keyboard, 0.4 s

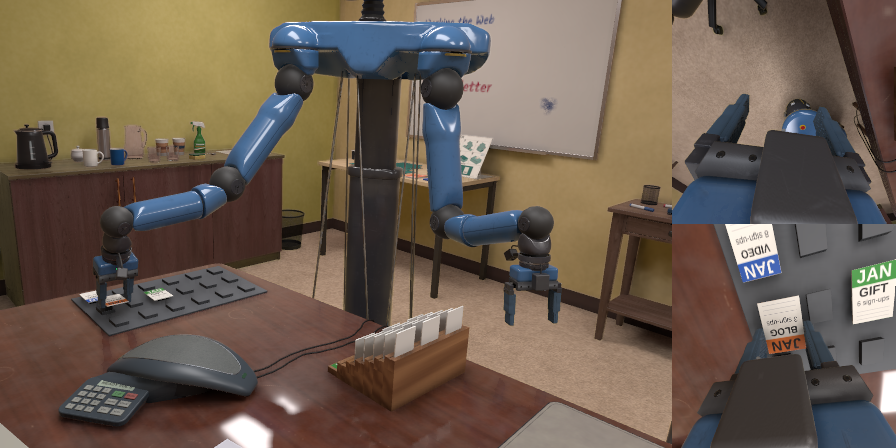R -548 554 1286, -17 97 20, 77 1 64, 53. L 470 511 1152, 5 99 -9, -99 4 -11, 94. Base. Camera 598, 1 25 97, 100 -3 0

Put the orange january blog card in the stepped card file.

R> d101 r21 s20 k13 q1 l10 x5
